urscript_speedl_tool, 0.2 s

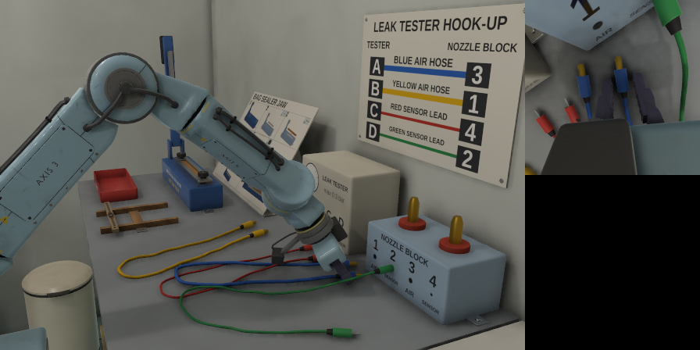R 150 417 818, 55 83 4, 7 1 -100, 26. Base. Camera 432, 0 27 96, 100 0 0

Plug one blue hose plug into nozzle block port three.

speedl(in_tool([0.000, 0.000, 0.000, 0.00, 0.00, 0.00]), a=5)
rq_move(253)
set_base([0.000, 0.000, 0.00])
